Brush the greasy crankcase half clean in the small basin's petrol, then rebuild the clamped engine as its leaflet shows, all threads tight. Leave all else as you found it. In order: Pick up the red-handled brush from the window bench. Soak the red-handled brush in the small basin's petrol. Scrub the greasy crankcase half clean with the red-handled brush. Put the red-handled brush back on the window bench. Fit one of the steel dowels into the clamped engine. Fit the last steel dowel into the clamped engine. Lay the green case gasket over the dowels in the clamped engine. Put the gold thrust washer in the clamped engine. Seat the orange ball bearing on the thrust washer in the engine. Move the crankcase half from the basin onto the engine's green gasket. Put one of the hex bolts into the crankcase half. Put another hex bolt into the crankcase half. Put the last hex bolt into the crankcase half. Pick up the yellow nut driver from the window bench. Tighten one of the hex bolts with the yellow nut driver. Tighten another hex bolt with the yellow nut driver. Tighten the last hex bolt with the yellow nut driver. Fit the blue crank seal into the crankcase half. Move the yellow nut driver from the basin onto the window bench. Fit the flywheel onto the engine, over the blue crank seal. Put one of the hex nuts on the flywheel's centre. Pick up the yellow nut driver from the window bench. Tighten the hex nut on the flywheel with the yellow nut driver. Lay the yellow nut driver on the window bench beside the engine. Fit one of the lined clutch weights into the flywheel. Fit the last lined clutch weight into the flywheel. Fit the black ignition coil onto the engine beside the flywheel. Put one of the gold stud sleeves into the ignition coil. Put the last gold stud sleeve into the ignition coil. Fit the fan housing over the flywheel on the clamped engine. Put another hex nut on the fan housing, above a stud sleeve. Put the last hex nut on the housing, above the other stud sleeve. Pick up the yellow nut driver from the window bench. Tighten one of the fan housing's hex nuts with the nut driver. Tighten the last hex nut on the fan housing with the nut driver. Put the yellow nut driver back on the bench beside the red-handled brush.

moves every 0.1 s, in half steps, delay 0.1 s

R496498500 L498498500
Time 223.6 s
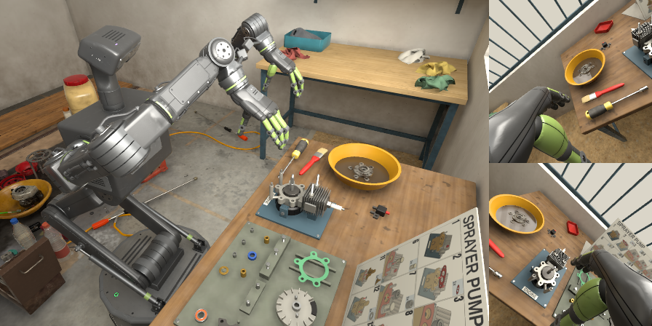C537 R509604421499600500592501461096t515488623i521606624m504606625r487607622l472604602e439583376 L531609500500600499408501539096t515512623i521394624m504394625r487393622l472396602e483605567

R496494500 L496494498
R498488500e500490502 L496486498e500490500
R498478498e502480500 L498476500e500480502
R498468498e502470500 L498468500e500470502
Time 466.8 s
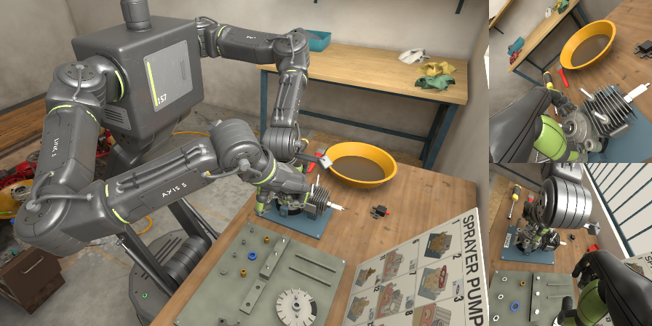C537 R518612366501600502586498551021t516522607i517572608m506544575r490540566l479539559e428587335 L533641414497600502450500413056t514489624i523415625m507421624r490457556l478458551e531566461

Lt501494500i500504500m500501500
Lt500501500i500499500m500499500
Lt500503500i500496500m500496500
Lt500504500i500494500m500494500
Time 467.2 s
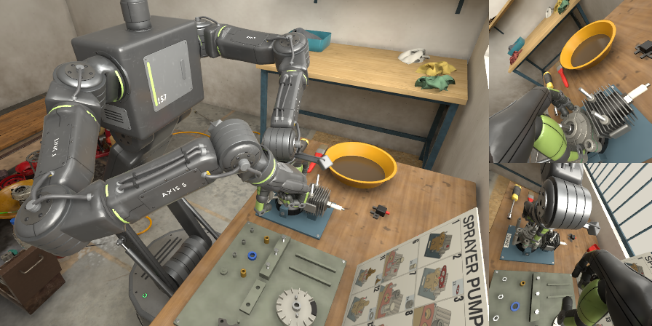C537 R518612366501600502586498551021t516522607i517572608m506544575r490540566l479539559e428587335 L533641414497600502450500413058t513491624i523416625m507421624r490457556l478458551e531566461

Lt501509500i501488500m500487501r500501502l501502502
Lt501507500i501488500m500487501r500502506l500501503
Lt502504500i501495500m499491501r500502506l501502505
Lt501500500i500503501m499499501r500500502
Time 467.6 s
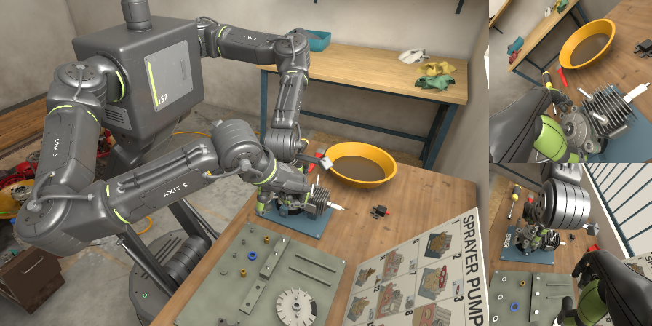C537 R518612366501600502586498551021t516522607i517572608m506544575r490540566l479539559e428587335 L534642414497600502450500413078t514499625i524404625m507408625r490459559l478459553e531567461

Li500505501r500500502l500500502
Li500504500m500502500r500500502l500500502
hold
Lr500500502l500500502
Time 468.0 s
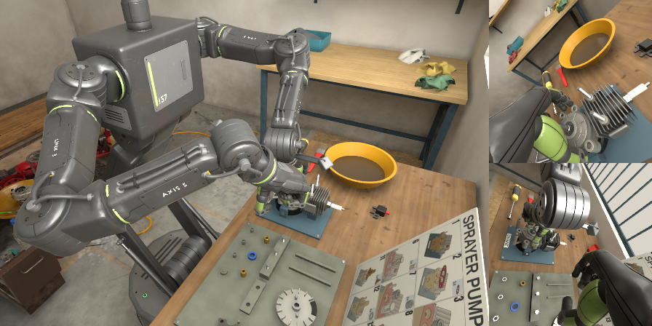C537 R518612366501600502586498551021t516522607i517572608m506544575r490540566l479539559e428587335 L533642414497600501450499413077t515499624i524407626m506407625r490459563l478460557e531567461

L500496504r500500502
L500484504
L498472502
L498468502l501501501e498480498
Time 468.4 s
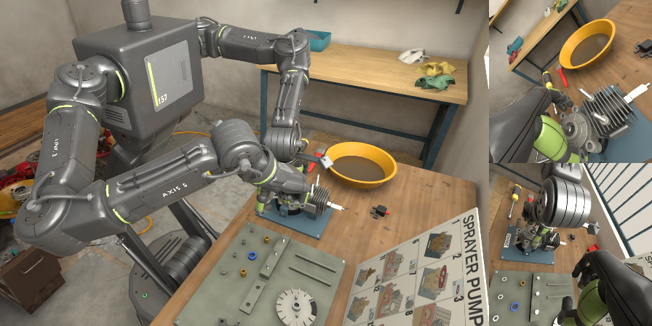C537 R518612366501600502586498551021t516522607i517572608m506544575r490540566l479539559e428587335 L533640414497600501450499413077t515499624i524408625m506407625r490459565l478460559e532566462

L500472504e500480502
L500482504
hold
hold
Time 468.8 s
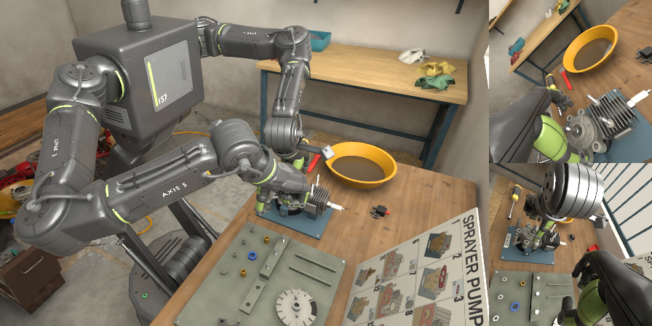C537 R518612366501600502586498551021t516522607i517572608m506544575r490540566l479539559e428587335 L533635414497600501450499413077t515499624i524408625m506407625r490459566l479461560e532562462

hold
R508518519500510498500t501505500i500495500
R517540534500522496500
R520556540500530496500i501495500
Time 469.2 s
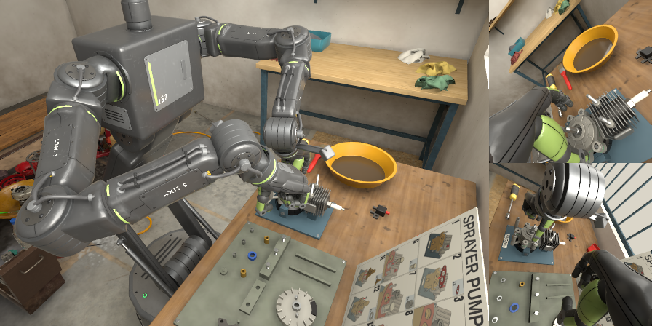C537 R519614367501600502588498548020t517523607i517571608m506544575r490540566l479539559e428588335 L533635414497600501450499413077t515499624i524408625m506407625r490459566l479461560e532562462

R522562540501532494500i500496500
R518568536499534494500t500501500i500497500
R513572527499534494500t500502500
R508574521499534494500t500499499i500498499
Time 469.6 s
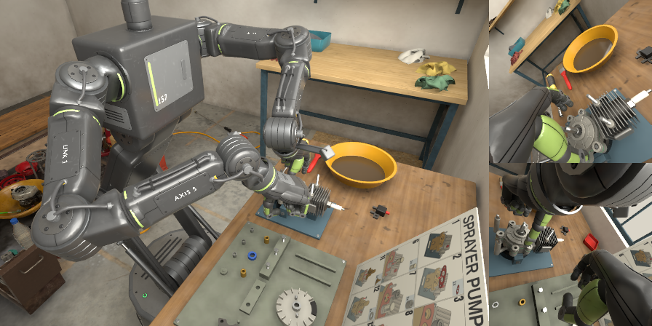C537 R523628375505600502596495526012t517527607i517565608m506544575r490540566l479539559e429596338 L533635414497600501450499413077t515499624i524408625m506407625r490459566l479461560e532562462

R505576515499532494500t500502498i501496498m500500498r500500498l500500499
R503568510498524496500t500500499i500499500m500500499r499500500l500499500
R502554504498516498500t500503500i500498500m500500499r500500499l500500499
R500530502t500501501i499502501m500500501r500500501l500500501
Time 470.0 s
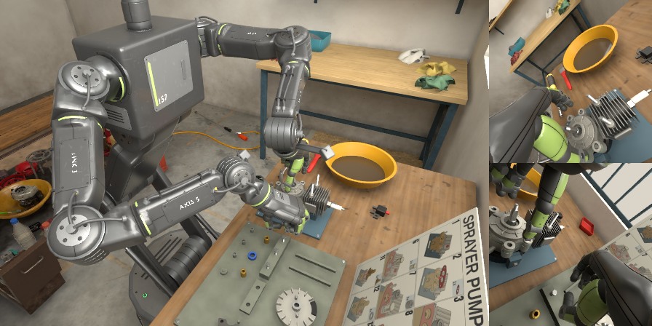C537 R525644378508600501600492503010t517529605i518563607m506544573r490540565l479539559e428606343 L533635414497600501450499413077t515499624i524408625m506407625r490459566l479461560e532562462

hold
hold
hold
R497512506502498500500
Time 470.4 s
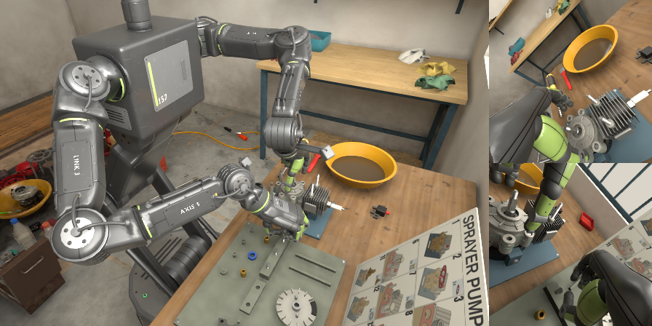C537 R525649378509600501600491500009t517530606i518565608m506544574r490540566l479539560e427608344 L533635414497600501450499413077t515499624i524408625m506407625r490459566l479461560e532562462

R497528510502496500500
R497532510502496500500
R497524508
R498512504
